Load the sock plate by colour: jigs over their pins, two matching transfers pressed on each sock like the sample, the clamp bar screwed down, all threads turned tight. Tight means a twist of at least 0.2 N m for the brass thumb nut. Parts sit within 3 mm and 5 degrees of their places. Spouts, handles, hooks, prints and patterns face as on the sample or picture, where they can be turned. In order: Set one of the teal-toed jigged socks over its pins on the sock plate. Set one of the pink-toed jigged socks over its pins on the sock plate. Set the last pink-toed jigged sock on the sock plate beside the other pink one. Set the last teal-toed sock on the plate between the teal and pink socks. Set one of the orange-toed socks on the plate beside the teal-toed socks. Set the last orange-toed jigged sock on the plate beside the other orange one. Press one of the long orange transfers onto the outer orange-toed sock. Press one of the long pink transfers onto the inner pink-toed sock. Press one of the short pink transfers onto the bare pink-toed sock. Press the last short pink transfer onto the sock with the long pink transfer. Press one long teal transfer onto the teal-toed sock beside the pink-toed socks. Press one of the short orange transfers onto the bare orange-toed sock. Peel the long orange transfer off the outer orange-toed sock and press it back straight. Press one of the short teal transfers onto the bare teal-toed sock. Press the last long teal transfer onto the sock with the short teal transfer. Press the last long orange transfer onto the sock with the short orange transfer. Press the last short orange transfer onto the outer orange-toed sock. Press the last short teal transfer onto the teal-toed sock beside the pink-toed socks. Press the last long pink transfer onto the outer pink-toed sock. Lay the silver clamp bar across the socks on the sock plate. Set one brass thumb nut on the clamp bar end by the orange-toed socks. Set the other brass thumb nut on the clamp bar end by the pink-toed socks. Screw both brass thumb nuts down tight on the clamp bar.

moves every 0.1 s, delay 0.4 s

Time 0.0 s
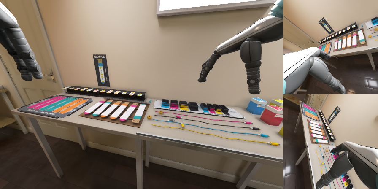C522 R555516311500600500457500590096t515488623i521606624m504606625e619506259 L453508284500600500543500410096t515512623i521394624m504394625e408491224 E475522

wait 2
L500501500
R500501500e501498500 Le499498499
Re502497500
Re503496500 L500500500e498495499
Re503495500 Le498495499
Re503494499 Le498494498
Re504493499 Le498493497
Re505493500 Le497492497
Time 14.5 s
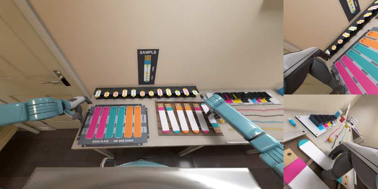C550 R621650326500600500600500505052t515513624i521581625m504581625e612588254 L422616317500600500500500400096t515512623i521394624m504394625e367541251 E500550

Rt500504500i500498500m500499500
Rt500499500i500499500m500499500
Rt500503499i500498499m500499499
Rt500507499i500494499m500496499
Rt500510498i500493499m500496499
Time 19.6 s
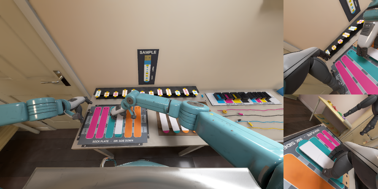C550 R463647321500600500400500497040t515519624i521574625m504574625e548581293 L422616317500600500500500400096t515512623i521394624m504394625e367541252 E500550

R499505501501501500500
R500507501
R500509501500501500500
R500509501
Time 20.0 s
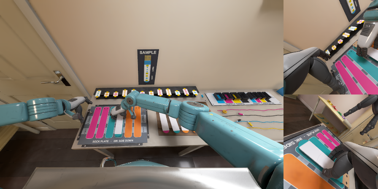C550 R463647321500600500400500498040t515519624i521574625m504574625e548581292 L422616317500600500500500400096t515512623i521394624m504394625e367541252 E500550

R500507500
R500505500
hold
hold
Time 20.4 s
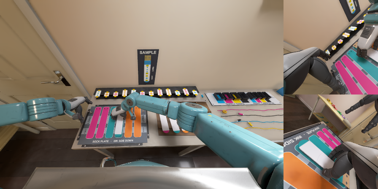C550 R463650322500600501400500499040t515519624i521574625m504574625e546582291 L422616317500600500500500400096t515512623i521394624m504394625e367541252 E500550

hold
R500498500
R500495500
R500491500
R500489500
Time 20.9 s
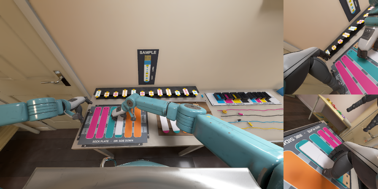C550 R463652322500600501400500500040t515519624i521574625m504574625e546583291 L422616317500600500500500400096t515512623i521394624m504394625e367541252 E500550

R500490500
R500494500
R500497500
hold
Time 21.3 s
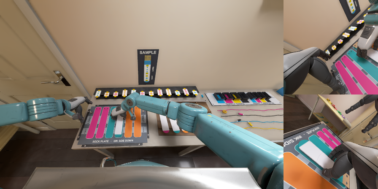C550 R463649322500600501400500500040t515519624i521574625m504574625e547582291 L422616317500600500500500400096t515512623i521394624m504394625e367541252 E500550

hold
hold
R500501500499499500500
R500502500498499500500
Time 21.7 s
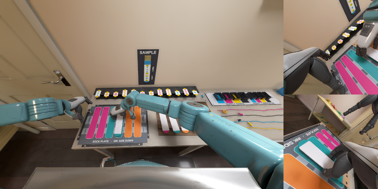C550 R463647322500600501400500500040t515519624i521574625m504574625e548581292 L422616317500600500500500400096t515512623i521394624m504394625e367541252 E500550

R500504499498499500500
R501507499498499500500
R501509500
R500509500
R499507499
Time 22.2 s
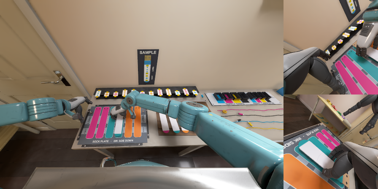C550 R463647322500600499400500498040t515519624i521574625m504574625e547581292 L422616317500600500500500400096t515512623i521394624m504394625e367541252 E500550

R500505500
hold
hold
hold
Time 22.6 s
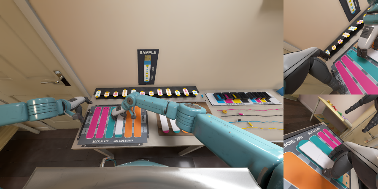C550 R463650322500600498400500498040t515519624i521574625m504574625e545582291 L422616317500600500500500400096t515512623i521394624m504394625e367541252 E500550

R500498500
R500495500
R500491500
R500489500
R500490500
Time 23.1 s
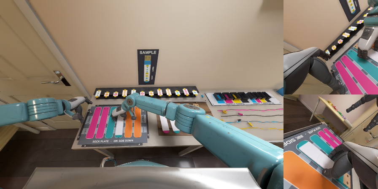C550 R463652322500600498400500498040t515519624i521574625m504574625e545583290 L422616317500600500500500400096t515512623i521394624m504394625e367541252 E500550

R500494500
R500497500
hold
hold
